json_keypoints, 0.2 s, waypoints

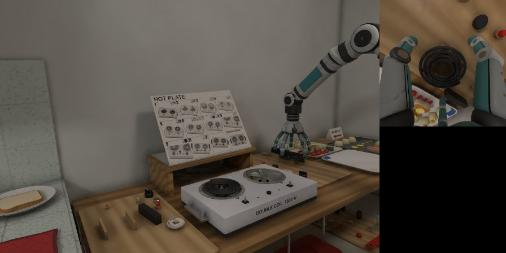R 675 -31 78, 0 0 -100, 98 -19 0, 156, tips 0 -86 147, 82 -27 147, 51 69 147, -51 70 147, -82 -27 147. Base. Camera -158 1017 446, 86 -48 -18, -49 -87 -5
{"arm": {"points": [675.3, -30.5, 198.5, 588.7, -13.5, 78.6, 761.6, -47.7, 78.4], "thumb": [0.0, -86.2, 146.9], "index": [82.2, -26.9, 146.7], "middle": [50.9, 69.3, 146.5], "ring": [-50.7, 69.6, 146.6], "little": [-81.8, -26.5, 146.7]}, "base": [0.0, 0.0, 0.000]}

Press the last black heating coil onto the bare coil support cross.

{"arm": {"points": [675.3, -30.9, 198.4, 588.5, -13.9, 78.6, 761.7, -48.2, 78.3], "thumb": [0.0, -86.1, 146.9], "index": [81.4, -26.9, 146.9], "middle": [51.0, 69.3, 146.5], "ring": [-50.7, 69.5, 146.6], "little": [-82.0, -26.2, 146.8]}, "base": [-0.1, 0.1, 0.000]}
